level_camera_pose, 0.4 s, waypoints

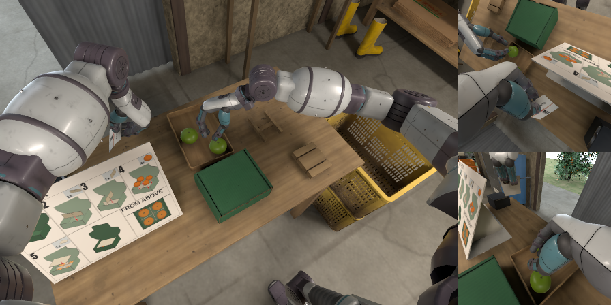R -27 769 501, -18 89 -41, -91 1 42, 15, tips 21 40 153, 29 76 154, 6 76 154. L -284 660 439, -60 80 5, -80 -59 -11, 0, tips 22 -47 153, 30 -66 154, 6 -64 154. Base. Camera 910, 4 87 49, 100 -5 0
R493692375482589459409501542015t500500500i500500500m500500500 L429665360440580505420441489000t500500500i500500500m500500500 B500500500

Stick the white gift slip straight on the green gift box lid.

R502692374495596471400496502016t500499501m500501500 L467663357444576533426436521000t500497499i500502499m499501499
